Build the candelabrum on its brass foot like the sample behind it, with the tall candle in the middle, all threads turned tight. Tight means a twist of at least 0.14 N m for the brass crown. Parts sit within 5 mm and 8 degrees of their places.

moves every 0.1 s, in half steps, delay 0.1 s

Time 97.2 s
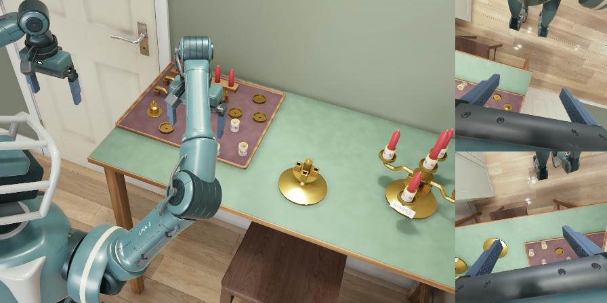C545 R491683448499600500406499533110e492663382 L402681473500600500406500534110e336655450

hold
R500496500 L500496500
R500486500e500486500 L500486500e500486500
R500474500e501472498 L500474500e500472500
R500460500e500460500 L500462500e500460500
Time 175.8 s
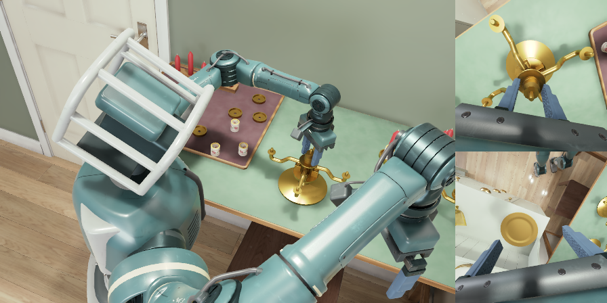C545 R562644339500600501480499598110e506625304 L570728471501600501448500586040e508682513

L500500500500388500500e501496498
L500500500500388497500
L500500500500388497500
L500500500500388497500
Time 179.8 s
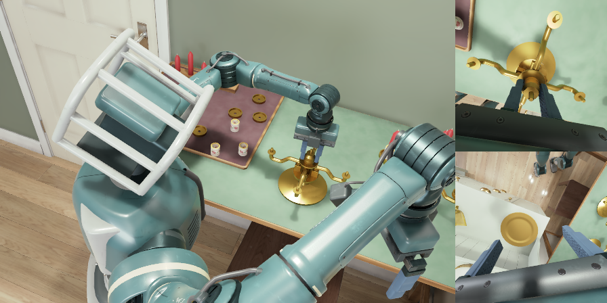C545 R562644339500600501480499598110e506625304 L570728470501600501596499471029e508683513

L500498500500614503500e501498498
L500498500500612503500
L500498500500612503500
L500498500502612501500
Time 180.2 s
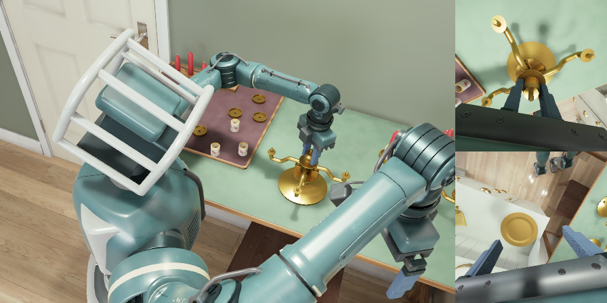C545 R562644339500600501480499598110e506625304 L570728470500600500536500407029e508684513

L500498500502604501500e501494498
L500498500502588501500
L500498500502562501500
L500498500500530500500
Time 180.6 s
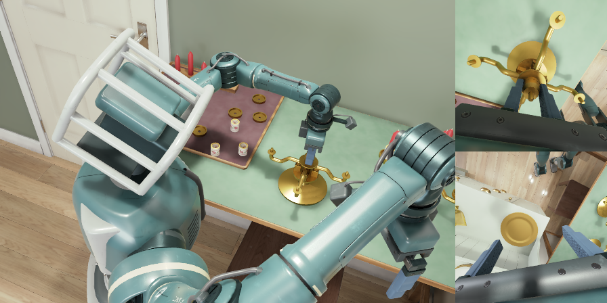C545 R562644339500600501480499598110e506625304 L570728470500600500468501405029e508684513

hold
hold
L500498500500500500511
hold
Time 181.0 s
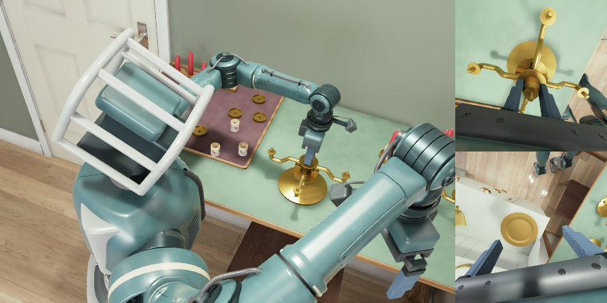C545 R562644339500600501480499598110e506625304 L570728470500600500461501408030e508684513

hold
hold
L500500500500494500500
L500500500500472500500
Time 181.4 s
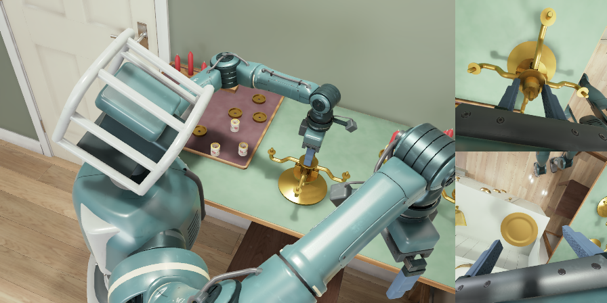C545 R562644339500600501480499598110e506625304 L570728470500600500461501408040e508684513

L500500500500444500500
L500502500501416498500
L500502500501400498500e500498500
L500500500501392498500
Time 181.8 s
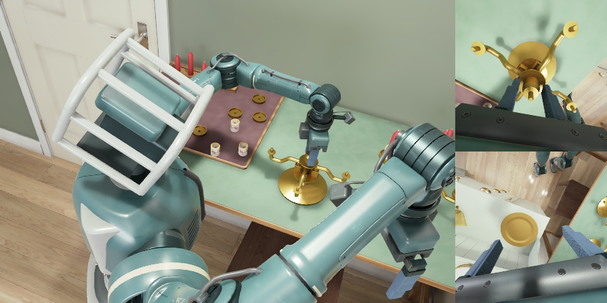C545 R562644339500600501480499598110e506625304 L570728470500600501506501400040e508684512

L500498500500390497500
L500500500498390499500e500498500
L499500502498392499500
L500500500501390498500
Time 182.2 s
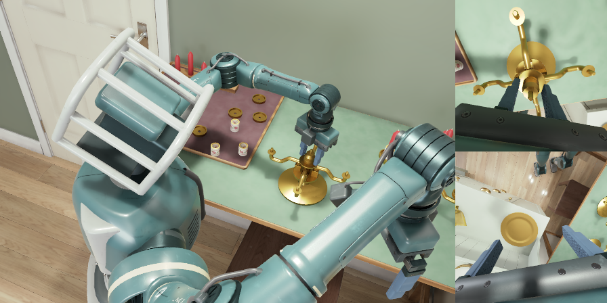C545 R562644339500600501480499598110e506625304 L570728470501600500568500426040e508684513

L500500500501390498500e501494498
L500500500500390500500
L500500500498390499500
L500500500498390499500
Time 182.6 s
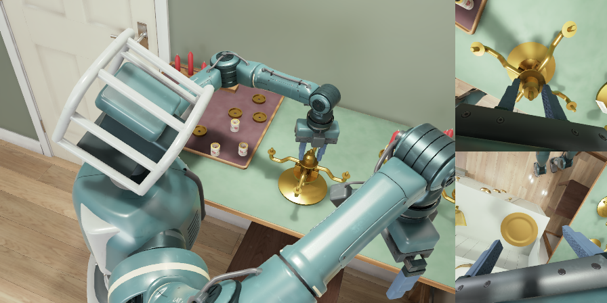C545 R562644339500600501480499598110e506625304 L570728471500600501600500506040e508683513

L500500500501390498500e501494498
L500500500501390498500
L500500500501390498500
L500500500498390499500
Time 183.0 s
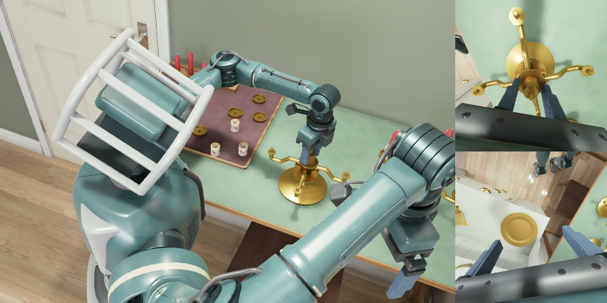C545 R562644339500600501480499598110e506625304 L570728470501600501566499575040e508683513

L500500500498390499500e500496500
L500500500500390500500
L500500500501390498500
L500500500500390497500
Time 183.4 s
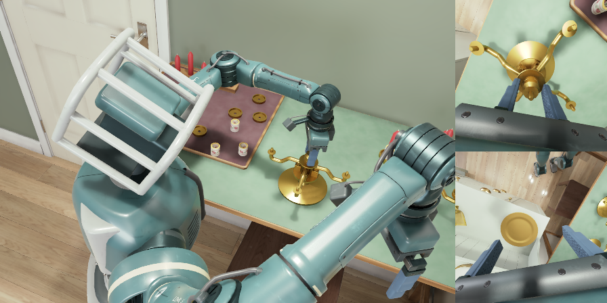C545 R562644339500600501480499598110e506625304 L570728471500600501494499600040e508683513

L500500500500390497500e500496500
L500500500498390499500
L500500500500390500500
L500500500500390500500e501496498
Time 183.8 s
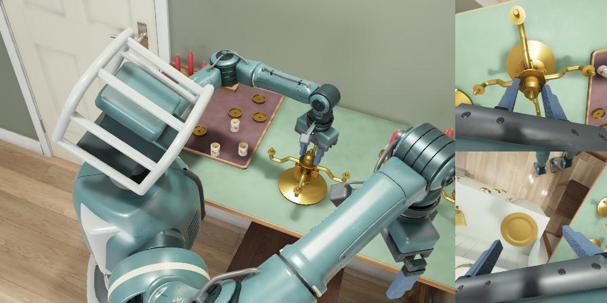C545 R562644339500600501480499598110e506625304 L570728470500600500425500566040e508682513

L500500500501394498500
L500498500500406497500
L500500500500424497500
L500500500500454500500
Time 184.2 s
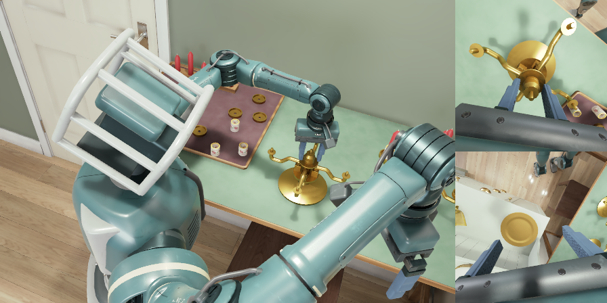C545 R562644339500600501480499598110e506625304 L570728470501600500400501501040e508682513

hold
hold
L500500500500500500460
hold
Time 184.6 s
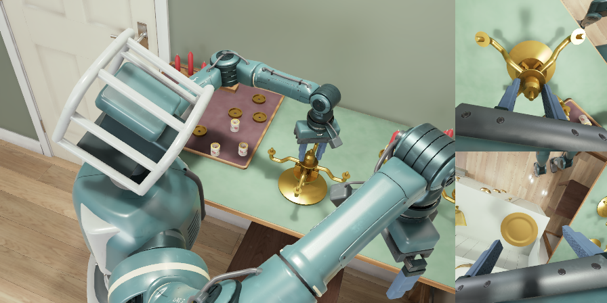C545 R562644339500600501480499598110e506625304 L570728470500600501401500487040e508682513

hold
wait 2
L500504500
L500506500500506500500
L500506500500526500500
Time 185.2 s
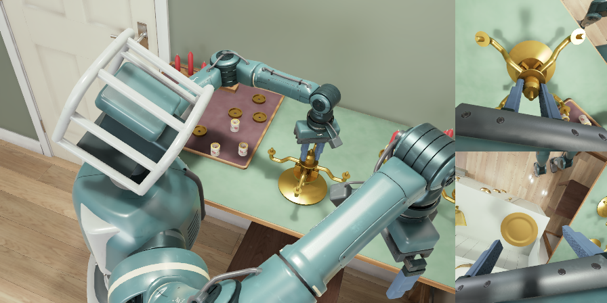C545 R562644339500600501480499598110e506625304 L570728470500600501401500487029e508682513

L500506500500550500500e500496500
L500506500500574500500
L500506500500590500500
L500506500499598502500
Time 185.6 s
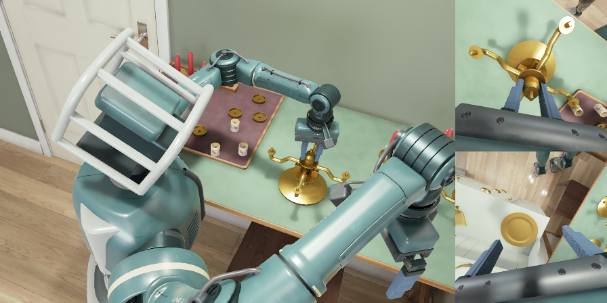C545 R562644339500600501480499598110e506625304 L570728470500600501402500519029e508682513

L500506500500600503500
L500506500500600503500e501498498
L500506500500600503500
L500506500500600503500
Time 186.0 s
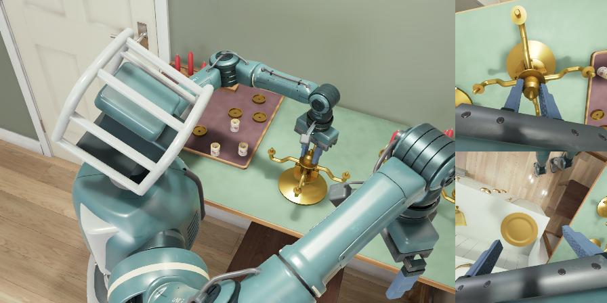C545 R562644339500600501480499598110e506625304 L570728470501600500430500572029e508682513

L500506500500600503500
L500506500502600501500
L500504500502596501500e500500500
L500504500502580501500
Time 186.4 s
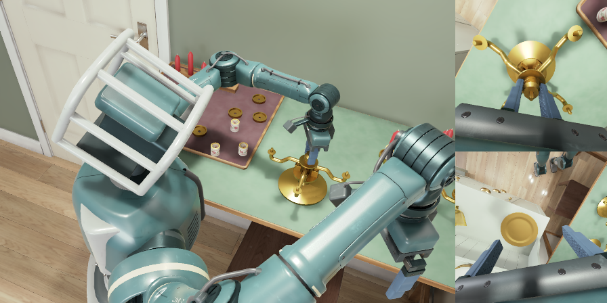C545 R562644339500600501480499598110e506625304 L570728470501600500502500600029e508683513

L500504500502562501500
L500504500502554501500
L500504500502550501500
L500504500502534501500
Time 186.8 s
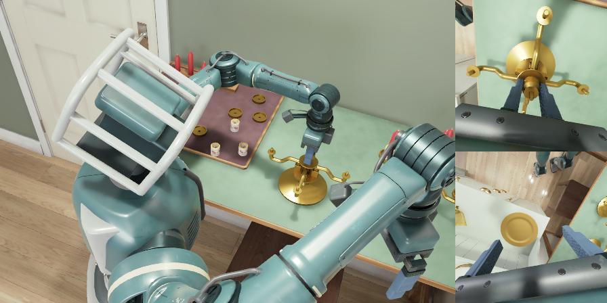C545 R562644339500600501480499598110e506625304 L570728470501600500547499588030e508683513

hold
hold
hold
L500504500500502500511
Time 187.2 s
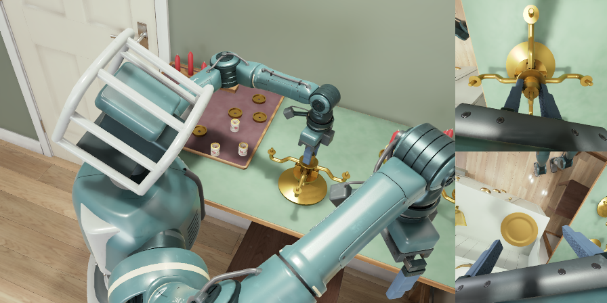C545 R562644339500600501480499598110e506625304 L570728470500600500559499581029e508683513

hold
hold
hold
L500492500
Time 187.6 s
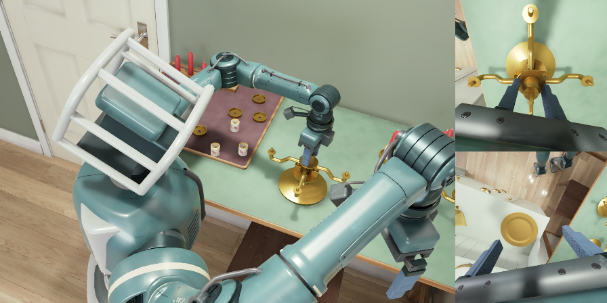C545 R562644339500600501480499598110e506625304 L570729470500600500560499580040e508684513

L500478500
L500452503
L498424506e497460497
L489424530500500500526
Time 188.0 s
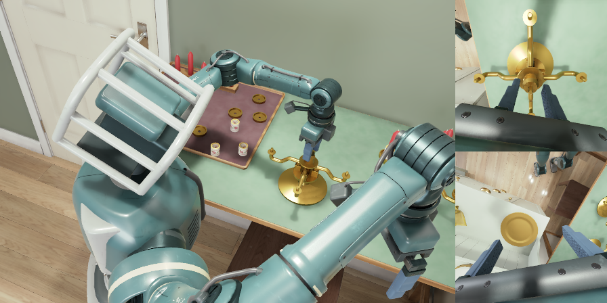C545 R562644339500600501480499598110e506625304 L570722471500600500560499580040e508682512

L476450567
L465488597
L462518605500498500500
L461538602
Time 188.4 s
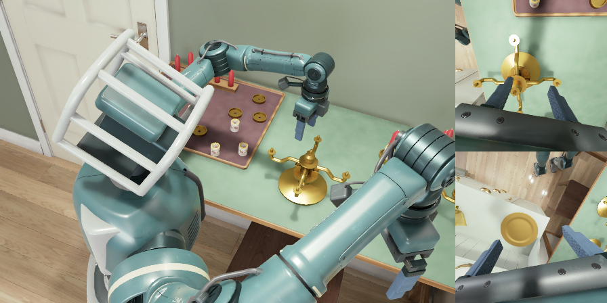C545 R562644339500600501480499598110e506625304 L564714485501600500560499580066e501678517

L464546599500498500500
L463550600
L464550599e435514528
L463552600500498500500
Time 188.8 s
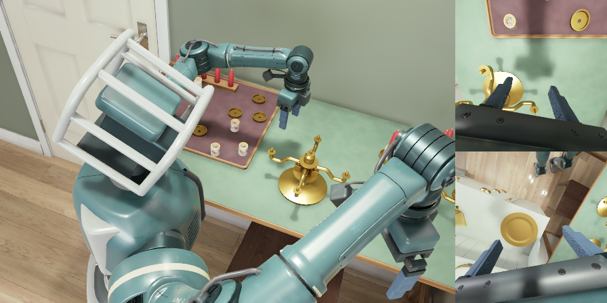C545 R562644339500600501480499598110e506625304 L557724506501600500559499581066e487683526

L464550599
L464552599
L465550597
L465550594500498500500
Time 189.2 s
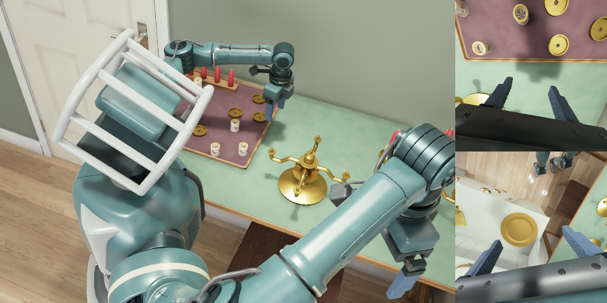C545 R562644339500600501480499598110e506625304 L549734527501600500558500581066e474686530

L466546590
L474538575
L484526552
L491514529
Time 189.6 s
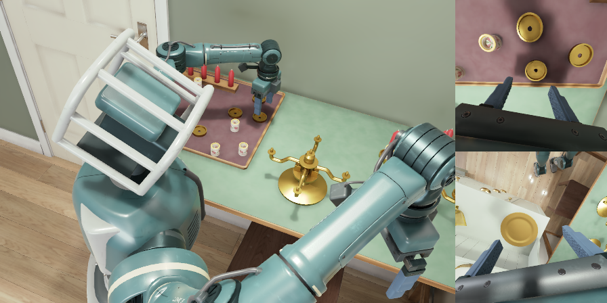C545 R562644339500600501480499598110e506625304 L543743544501600500557500582066e468689531

hold
L499500502
hold
hold
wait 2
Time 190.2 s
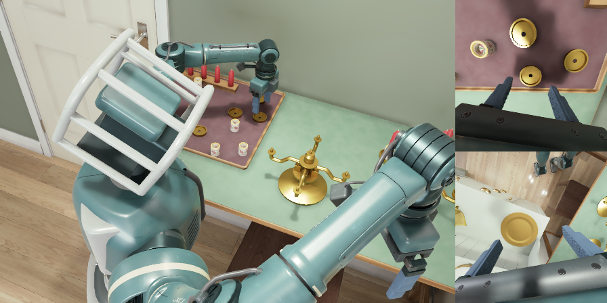C545 R562644339500600501480499598110e506625304 L542744547501600500557499582066e467689531

L500502500
hold
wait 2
L501512498
L501524498
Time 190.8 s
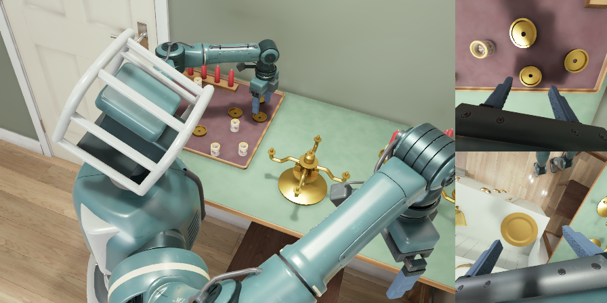C545 R562644339500600501480499598110e506625304 L542745547501600500557499582066e467689531

L500544500
L500556500
L498552499e503504500
L500534500
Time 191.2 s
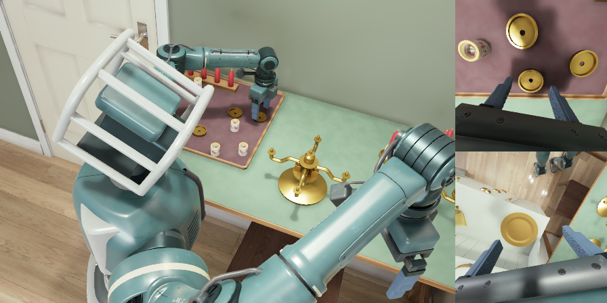C545 R562644339500600501480499598110e506625304 L542753546501600500557499582066e468691531

L502514501
hold
hold
L500500500500500500479
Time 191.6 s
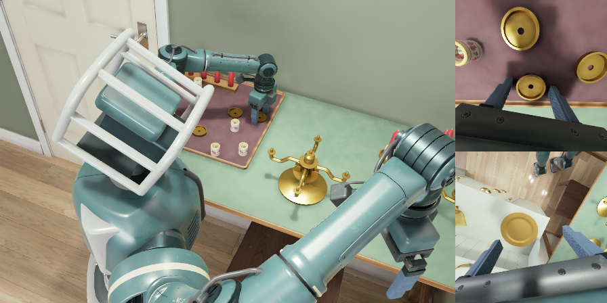C545 R562644339500600501480499598110e506625304 L542757546501600500557499582066e468691531

hold
hold
hold
hold
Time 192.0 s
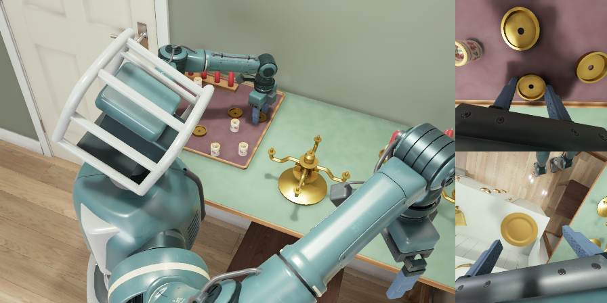C545 R562644339500600501480499598110e506625304 L542757546501600500557499582049e468691531

hold
L500498500500500500495
L500486500
L503470497
L508448485
L517428472500504500500
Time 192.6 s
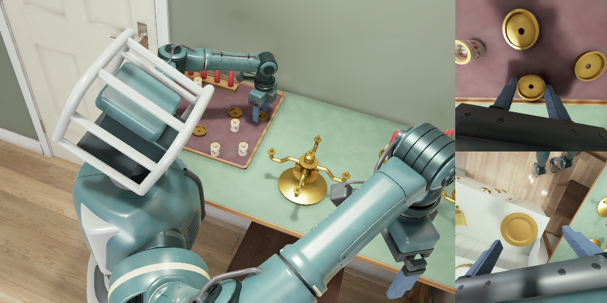C545 R562644339500600501480499598110e506625304 L542755546501600500557499582049e468691531

L529422451499506502500
L541428435499506502500
L547440425502508501500
L550448419500508500500
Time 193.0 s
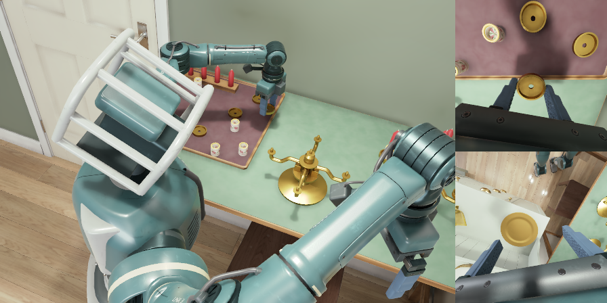C545 R562644339500600501480499598110e506625304 L548740537501600499560500580049e472688530

L551456414500508500500e558482482
L554462411500506500500e561482479
L555466410500506500500e569484473
L556470408499508502500e571486467
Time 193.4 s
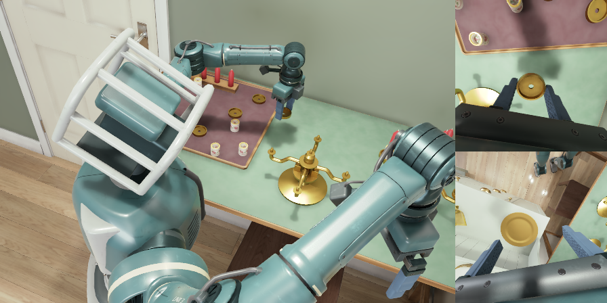C545 R562644339500600501480499598110e506625304 L558730520500600500564499577049e484685527

L555472410499508502500e570486463
L555474410500508500500e568486459
L555474410500508500500e568488453
L556474408500508500500e569484446
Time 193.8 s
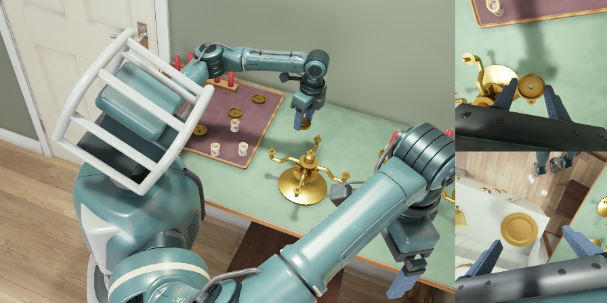C545 R562644339500600501480499598110e506625304 L570724501499600500568500573049e498682520

L556474408500506500500
L555474410500506500500
L556474408500508500500
L555474410501508498500
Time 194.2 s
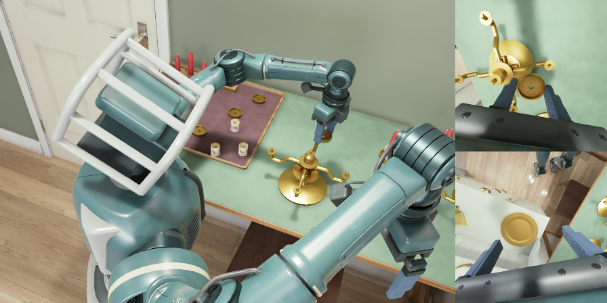C545 R562644339500600501480499598110e506625304 L582719482499600500572501569049e513679507

L552476416501508498500
L546478423500506500500
L533484444500504500500
L523488464
